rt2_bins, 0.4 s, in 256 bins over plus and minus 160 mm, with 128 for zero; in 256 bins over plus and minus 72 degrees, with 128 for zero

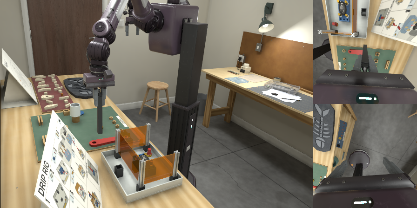R 504 -182 393, 0 0 -100, 0 -100 0, 110. L -62 677 252, 0 -1 -100, 44 90 0, 17. Base. Camera -758 1318 655, 51 -77 -39, -81 -58 8

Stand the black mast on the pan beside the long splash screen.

0 128 128 128 128 128 128 0 55 153 124 128 128 128 255 128 128 128
